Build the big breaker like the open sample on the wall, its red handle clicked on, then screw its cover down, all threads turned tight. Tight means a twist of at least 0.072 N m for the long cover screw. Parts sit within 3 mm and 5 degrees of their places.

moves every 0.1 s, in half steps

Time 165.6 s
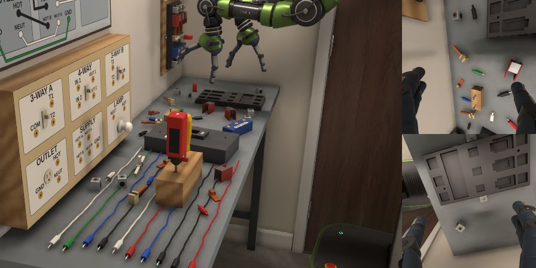C522 R549625746500600500408500538126t500425646i512574647m488574647e615542749 L500619705456588518581548466126t500575645i512426647m488426647e591556668

R505498501t500501500i500499500m500499500 L504498500t500499500i500501500m500501500
R506508506500492507500t500509500i500491500m500491500 L506504478497506502500t500491500i500509500m500509500
R506526515502480520500t500512500i500488500m500488500 L511514444494514506500t500488500i500512500m500512500
R515546526506464534500t500511500i500489500m500489500 L523526398486526508500t500489500i500511500m500511500
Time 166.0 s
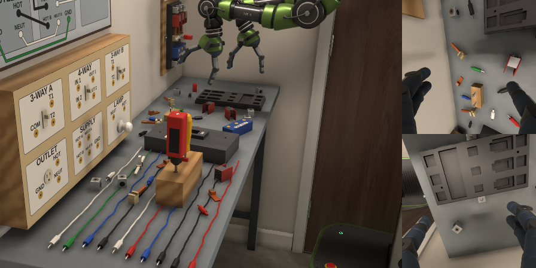C522 R549627747495600500406495532112t500435646i512564647m488564647e618545749 L500620700456588519579548462112t500566646i512436647m488436647e592557666

R528556535509448546500t500510499i500490499m500490499 L539536358480538510500t500489500i500511500m500511500
R547546540515438552500t500511500i500489500m500489500 L558536332475544508500t500489500i500511500m500511500
R568528543519430551500t500511500i500489500m500489500 L575534325473544505500t500489500i500511500m500511500
R591502543526428547500t500512500i500488500m500488500 L590528327469542500500t500489500i500511500m500511500
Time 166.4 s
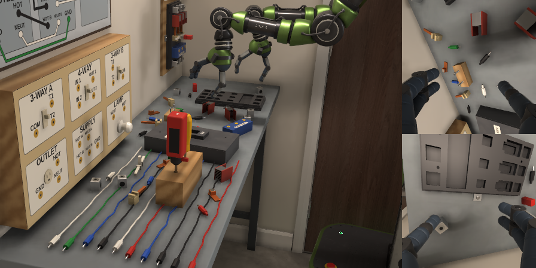C522 R555635754467594501406467497087t500447646i512551647m488551647e640565748 L509626673456588518565545438087t500553646i512448647m488448647e605568655

R610478544530428543500t500511500i500489500m500489500 L603522333466540494500t500489500i500511500m500511500
R617460540532436534500t500511500i500489500m500489500 L615516341466538490500t500489500i500511500m500511500
R610450532530446526500t500511500i500488500m500488500 L624508349467536487500t500489500i500511500m500511500
R582456523524462516500t500503500i500499500m500499500 L634500357468532482500t500489500i500511500m500511500
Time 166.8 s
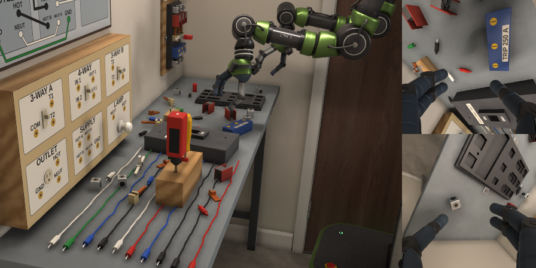C522 R573629760449586501422454459061t500461646i512538647m488538647e671578747 L528629647464593511551529419062t500540646i512461647m488461647e622577647

R545472513t500511498i500491499m500491499 L639492366469530479500t500490498i500508499m500508499
R517488506t500504500i500496500m500496500 L633488383471526478500t500497500i500503500m500503500
Rt500505500i500495500m500495500 L616486405476520479500t500490498i500508499m500508499
Rt500511498i500492499m500492499 L583488436482514485500t500500501i500501500m500501500
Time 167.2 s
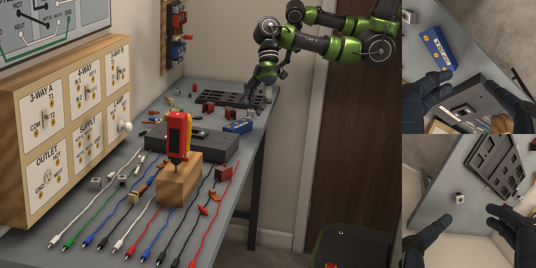C522 R577626761447585501425454452050t500466645i512533647m488533647e679580746 L549627628476597501540510409044t500530645i512469646m488469646e640580644

Rt500523493i500483496m500483496 L548492467
Rt500498500i500501500m500501500 L521496488495502496500
Ri500505501m500505501 Lt500502500
hold
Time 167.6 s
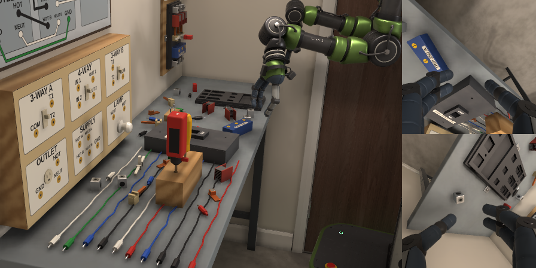C522 R577626761447585501425454452044t500470645i512530646m488530646e679580746 L553627625479598498539506408048t500533646i512468646m488468646e644580643

hold
B501500500
B505503501
B513508504
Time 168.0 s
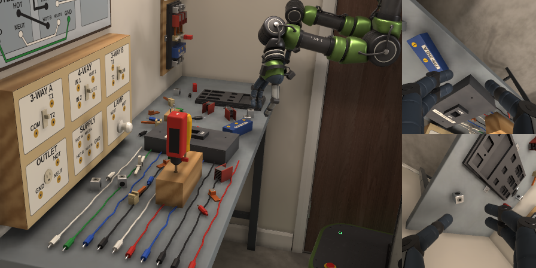C522 R576626761447585501425454452049t500466645i512532646m488532646e678580746 L552626625479598498539506408048t500533646i512468646m488468646e643580643

B523514506
B532520508
B540525510
B547530513
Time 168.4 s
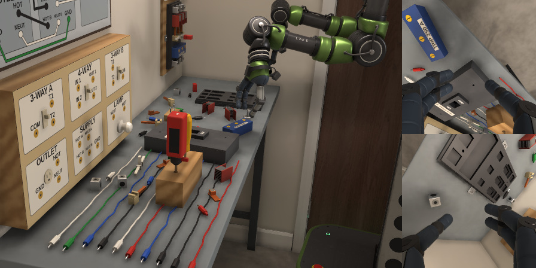C522 R558626755447585500426454450049t500466645i512532646m488532646e663580744 L538626619479598497541506409049t500533646i512468646m488468646e630580640

B553533514
B557535515
B559536516
B560538516
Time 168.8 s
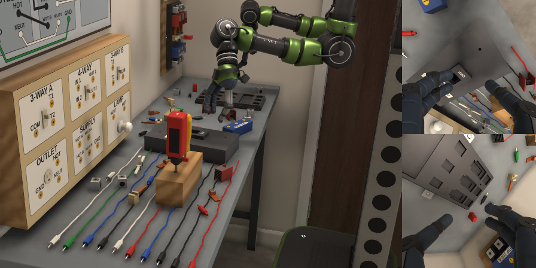C522 R528626745447585498429454447049t500466645i512532646m488532646e634580738 L514627607479598496545506411049t500533646i512468646m488468646e606580633

B560538516
B559537516
B556535515
B551532514
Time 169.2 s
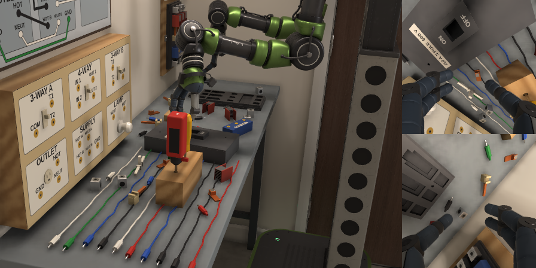C522 R497627732448585495431454444049t500466645i512532646m488532646e604580730 L489627594480598496549506413049t500533646i512468646m488468646e581580624

B545528512
B538523510
B530518508
B522513506
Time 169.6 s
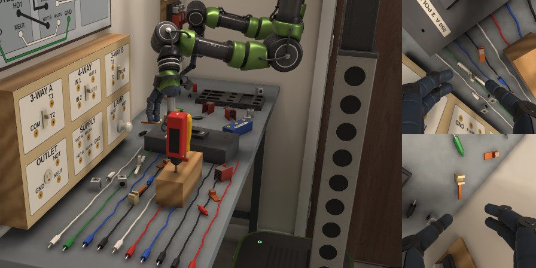C522 R479627724448585494432454442049t500466645i512532646m488532646e585580725 L475627586480598495552506415049t500533646i512468646m488468646e564580618

B512508503
hold
hold
hold
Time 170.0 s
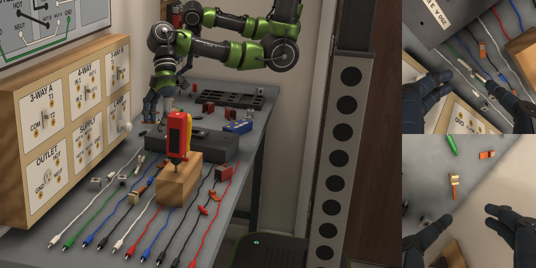C522 R478626723448585494433454442049t500466645i512532646m488532646e581580723 L474627585480598495552506415049t500533646i512468646m488468646e561580617

hold
hold
hold
hold
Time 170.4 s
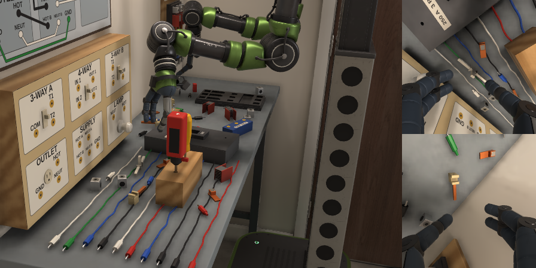C522 R477626723448585494433454442049t500466645i512532646m488532646e580580723 L473627585480598495552506415049t500533646i512468646m488468646e560580616

hold
hold
R509478511506494499500 L499476491500504500500
R513466525513486495500 L490462476500508500500
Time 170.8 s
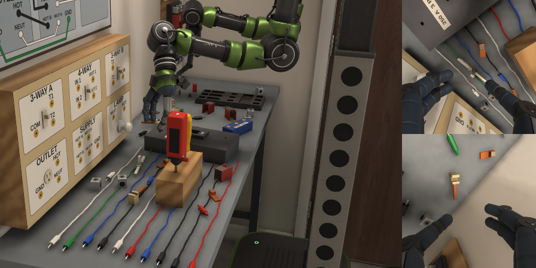C522 R478625724448585494433455440049t500466645i512532646m488532646e581580723 L473625584480598495551506414049t500533646i512468646m488468646e560580616

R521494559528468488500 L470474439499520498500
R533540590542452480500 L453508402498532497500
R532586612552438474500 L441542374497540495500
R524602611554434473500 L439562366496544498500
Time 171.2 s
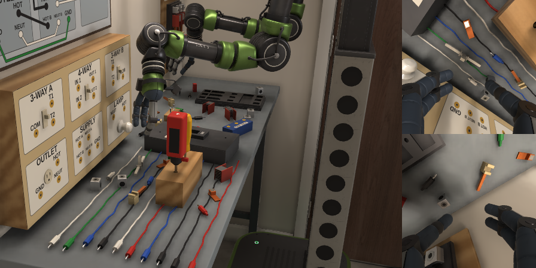C522 R482632738458591501449478417049t500466645i512532646m488532646e583580724 L465627569481598498536505407049t500533646i512468646m488468646e553580614

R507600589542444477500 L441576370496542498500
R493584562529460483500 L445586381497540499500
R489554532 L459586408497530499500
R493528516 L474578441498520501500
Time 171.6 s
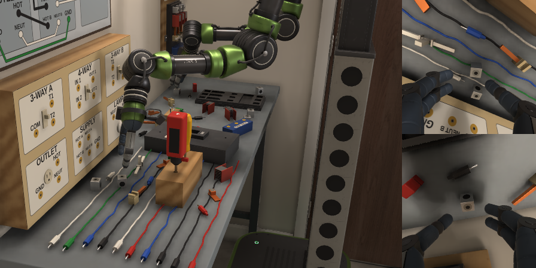C522 R481645748467594508468496405049t500466645i512532646m488532646e580580725 L456641550483598501515504401049t500533646i512468646m488468646e542577606

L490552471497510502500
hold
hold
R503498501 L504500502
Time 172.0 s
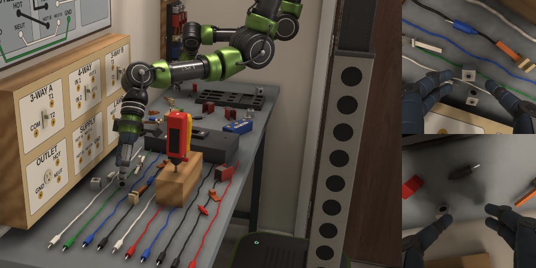C522 R481645748467594508468497405049t500466645i512532646m488532646e580580725 L456645548482598501512503401049t500533646i512468646m488468646e540576604

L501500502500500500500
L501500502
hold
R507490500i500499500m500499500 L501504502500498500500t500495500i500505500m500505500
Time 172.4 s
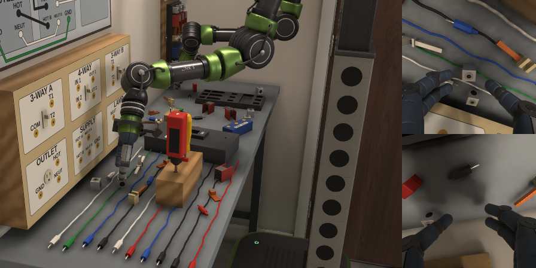C522 R481645748467594508468497405049t500466645i512532646m488532646e580580725 L455646548482598501512503401048t500533646i512468646m488468646e539576604

R520470502499504498500t500504500i500497500m500497500 L501514502500494500500
R549456508493510497500t500500501i500499500m500499500 L499526503500492500500t500495500
R589454517489522493500t500504500i500497500m500497500 L502534503500492500500t500495500i500505500m500505500
R625466523481532488500t500501500i500499500m500499500 L501530502t500495500i500504500m500504500
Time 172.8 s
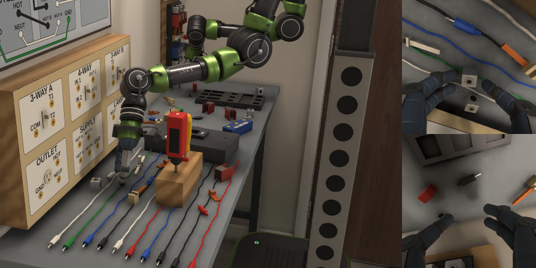C522 R490639750469595507461494408044t500469646i512530646m488530646e585580725 L455650548482598500516503401036t500527646i512474646m488474646e538575603

R650480529476538484500t500504499i500498500m500498500 L501518502t500495500i500504500m500504500
R658490534475540482500t500501500i500500501m500500501 Lt500495500i500504500m500504500
R661498536476540479500i500500501m500500501 Lt500495500i500504500m500504500
R660502537478540478500t500499501i500501500m500501500 Lt500495500i500504500m500504500
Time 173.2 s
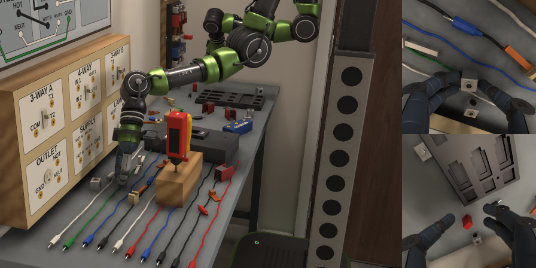C522 R516637755480598499441487420042t500470645i512530647m488530647e600580723 L455652548482598500517503401026t500521646i512478646m488478646e537575603

R660504537477540477500t500499500 Lt500495500i500504500m500504500
R660506537478542476500i500500499m500500499 Lt500495500i500504500m500504500
R660508537480542475500 Lt500499500i500504500m500501500
R659512536482542474500 Lt500497499i500502500m500502500
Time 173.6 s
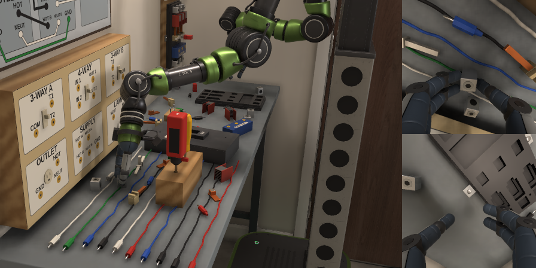C522 R542638761491599490422487438043t500469645i512529646m488529646e609579717 L455652548482598500517503401022t500519646i512481647m488480647e537575603

R658516534484542473500 Lt500494497i500504498m500504498
R640526528486538473500 L503496501t500490496i500506498m500506498
R608538521491530477500 L503486501t500491497
R571542514495518484500 L503472501i500507498m500507498
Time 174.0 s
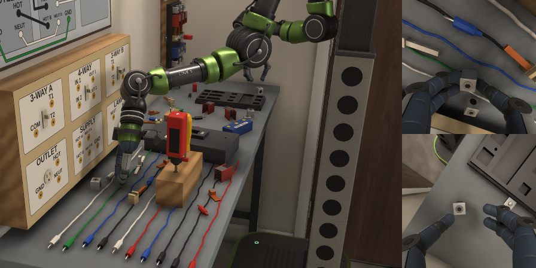C522 R564643765502599483410494456043t500469645i512529646m488529646e611578709 L455651548482598500517503401020t500517645i512480646m488480646e537575603

R537530508499510491500 L503456501
L501452502
hold
L503482501
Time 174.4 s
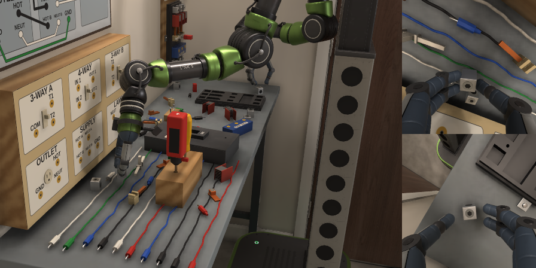C522 R567645765504598483409497459043t500469645i512529646m488529646e610577708 L455645549482598500517503401020t500517645i512481646m488480646e538575604

L503494501
hold
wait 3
R504500502 L503496501
hold
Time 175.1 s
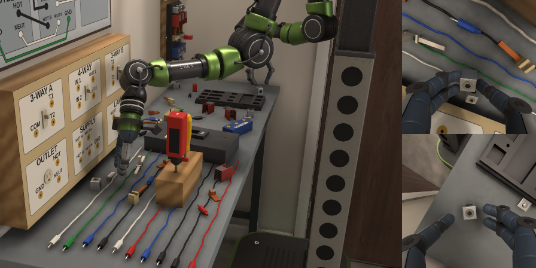C522 R567645765504598483409497459043t500469645i512529646m488529646e610578708 L455644549482598500517503401020t500517645i512481646m488480646e539575604

hold
hold
R501512502t500503500i500497500m500497500 L508478516500504500500
R500526500t500505500i500496500m500496500 L514462538499512498500
R500536500i500496500m500496500 L525452581496524498500
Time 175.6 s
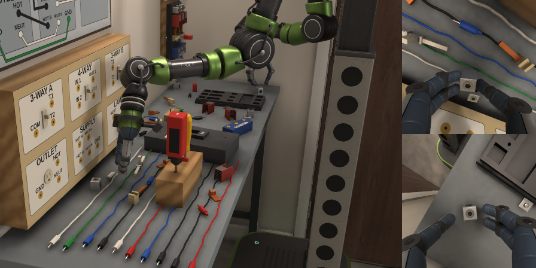C522 R567647765504599483409497459039t500472645i512528646m488528646e610578708 L456642550482598500515503401020t500517645i512481646m488480646e540576605

R502538499t500504500i500496500m500496500 L536458618497536495500
R503526501t500504500i500496500m500496500 L543468647497544495500
Rt500504500i500496500m500496500 L546476659497550495500
R501504502t500504500i500496500m500496500 L547484661497552495500
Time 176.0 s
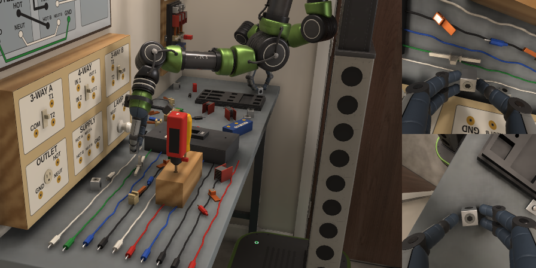C522 R567652765504598483409497459029t500477645i512523646m488523646e609578709 L462636572485599502492500400020t500517645i512481646m488480646e554580614

Rt500504500i500496500m500496500 L547490661499552494500
Rt500504500i500496500m500496500 L547494661499552494500
R502500499t500504500i500496500m500496500 L548496662500552496500
Rt500499500i500496500m500496500 L548496662500552496500
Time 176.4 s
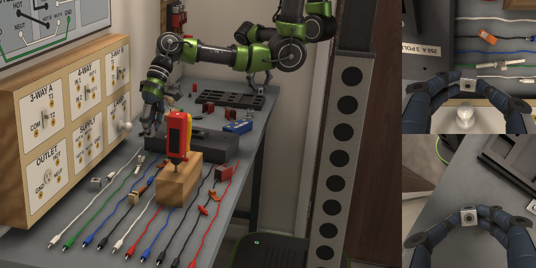C522 R567652765504598483409497459022t500480645i512519646m488519646e609578709 L469635598489599503464499407020t500517645i512481646m488480646e568581617

R503498501t500501500i500499500m500499500 L548498662501552495500
R503490501t500505498i500497499m500497499 L546498663502552496500
R503478501t500509497i500496498m500496498 L546500663502552496500
R502462499t500509497i500495498m500495498 L546502663502552496500
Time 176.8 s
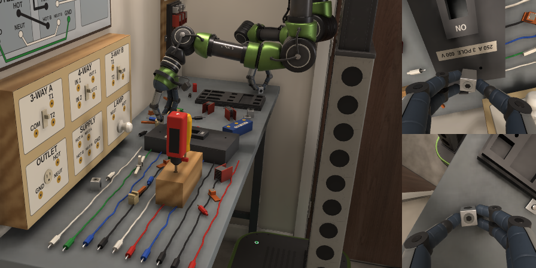C522 R567651766504598483409497459021t500481645i512518646m488518646e609578709 L477634625493600505438500421020t500517645i512481646m488480646e575580615

R502454499i500494498m500494498 L546502663504552495500
R502462499 L546504663504552495500
L546504663505552497500
R502492499 L546506663505552497500
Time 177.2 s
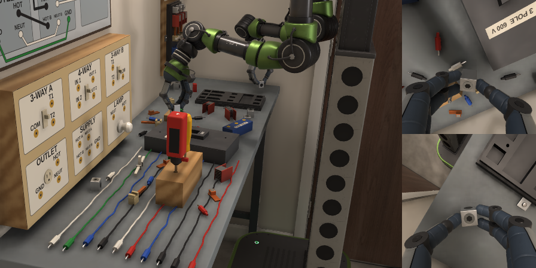C522 R567645765504599483409497459020t500482645i512519646m488519646e610578708 L485635652497600507418502443020t500517645i512481646m488480646e574580612

L545506664505550497500
L546506666505550497500
L546506666506552499500
L547508665508552498500
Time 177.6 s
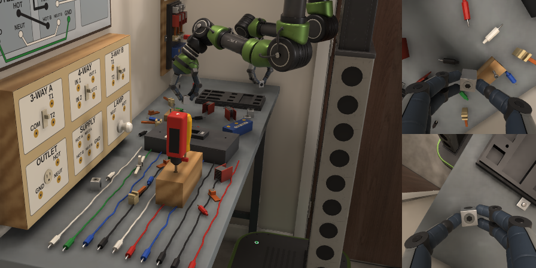C522 R567645765504598483409497459020t500482645i512519646m488519646e610578708 L492636678501600509405504469020t500517645i512481646m488480646e567581616

L546508663508552498500
L546510663508552498500
L545512664508552498500
L544518663509550499500
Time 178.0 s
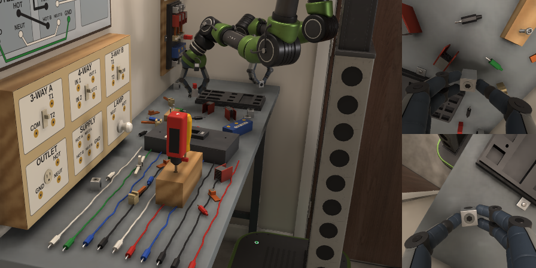C522 R567645765504598483409497459020t500482645i512519646m488519646e610578708 L500638705505599512400506498020t500517645i512481646m488480646e561580626

L543524654509548499500
L536536623509538499500
L525544585506526499500
L513536546504514500500
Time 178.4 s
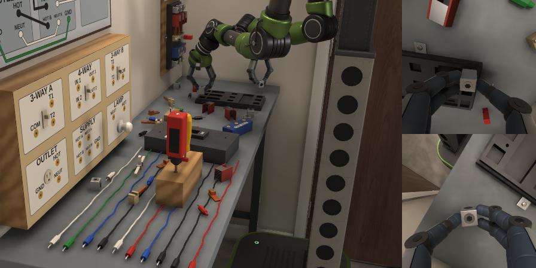C522 R567645766504598483409497459020t500482645i512519646m488519646e610578708 L506643727509599513402506521020t500517645i512481646m488480646e556578638

R501498497500502500500
hold
hold
hold
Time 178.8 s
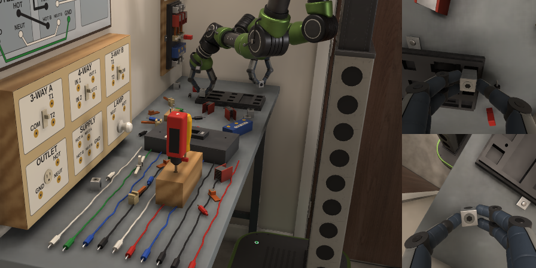C522 R567645766504598483409497460020t500482645i512519646m488519646e610578708 L507646729509599514403505524020t500517645i512481646m488480646e555577640

hold
hold
R502498496 L501500497
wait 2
L501498497t500493498i500508497
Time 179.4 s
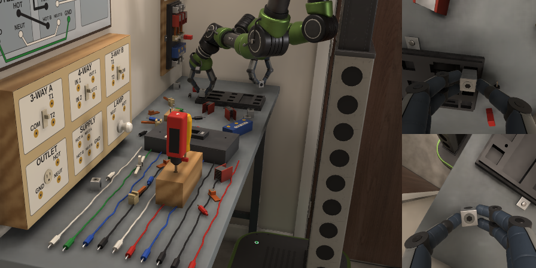C522 R567645765504598483409497460020t500482645i512519646m488519646e610578708 L506646729509599514403505524020t500517645i512481646m488480646e555577640

R501498497
R501498497
hold
L502500499
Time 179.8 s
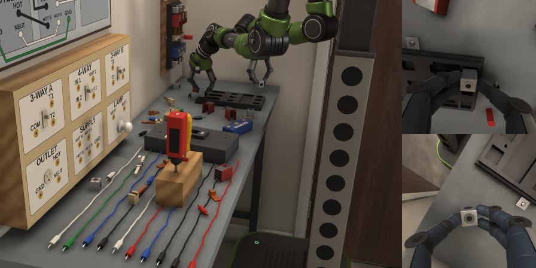C522 R567645765504598483409497460020t500482645i512519646m488519646e610578708 L506646729509599514403505524020t500518645i512481646m488481646e555577640

L502504496
L502506496
L502508496
L502508499
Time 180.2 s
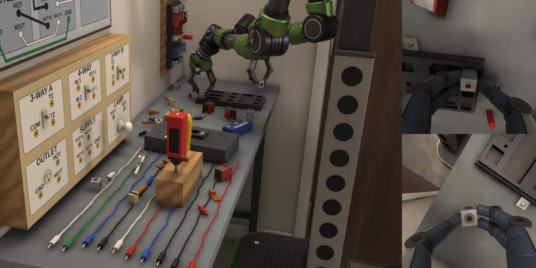C522 R567645765504598483409497460020t500482645i512519646m488519646e610578708 L506647729509599514403505524020t500518645i512481646m488481646e555577640

L502508499
L502508499
hold
hold
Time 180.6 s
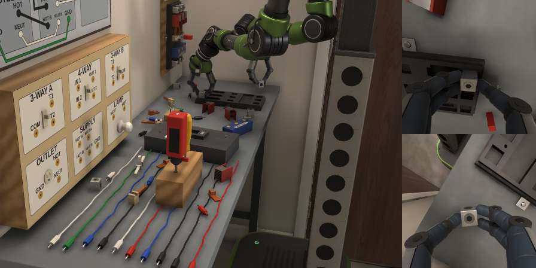C522 R567645765504598483409497460020t500482645i512519646m488519646e610578708 L506649729509599514403506524020t500518646i512481646m488481646e555577640

hold
hold
hold
L502500499t500496499i500503499m500503499
Lt500499500i500501500m500501500
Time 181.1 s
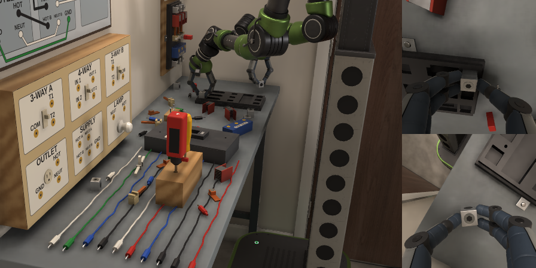C522 R567645765504598483409497460020t500482645i512519646m488519646e610578708 L506649729509599514403505524020t500518646i512481646m488481646e555577640

Lt500502500i500499500m500498500
Lt500503500i500497500m500497500
Lt500504500i500496500m500496500
L502494499t500509500i500492500m500492500
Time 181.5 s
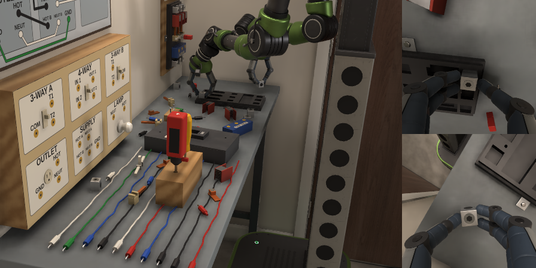C522 R567645765504598483409497460020t500482645i512519646m488519646e610578708 L506649729509599514403505524027t500522646i512478646m488478646e555577640

L502476496t500513499i500489500m500489500
L508454493
L528436476498496501500
R501496497500498500500 L555430456496490500500t500502500
